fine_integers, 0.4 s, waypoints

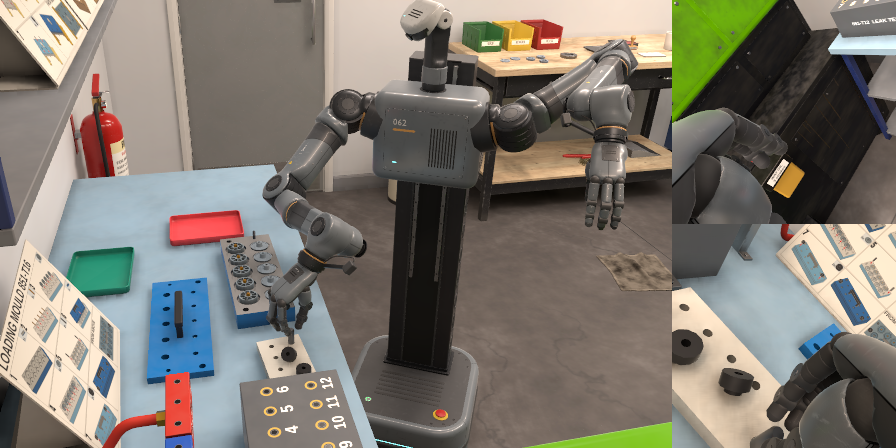R 658 -177 67, 1 -1 -100, 76 -65 1, 14, tips 17 30 124, 25 60 125, 6 62 125, -13 40 67. L 424 404 330, -1 0 -100, -100 -7 1, 96, tips 17 13 122, 29 -106 123, 6 -107 125, -18 -107 121. Base. Camera 1756 254 928, -85 -26 -46, -29 96 1
65834,-17651,6685,28445,13129,104,1424,1697,3029,12380,2465,6003,12544,560,6203,12519,-1312,4036,6669,42398,40415,33037,22976,-21359,-68,9600,1693,1267,12195,2906,-10599,12348,560,-10691,12459,-1799,-10701,12100,0,0,0

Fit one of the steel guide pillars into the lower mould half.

65842,-17657,5358,28446,13125,106,0,1700,3663,12380,2353,5077,12446,560,5405,12420,-1332,4043,6598,42392,40428,33040,22977,-21357,-68,9600,1693,1267,12195,2906,-10599,12349,560,-10690,12459,-1799,-10701,12099,-1,0,5
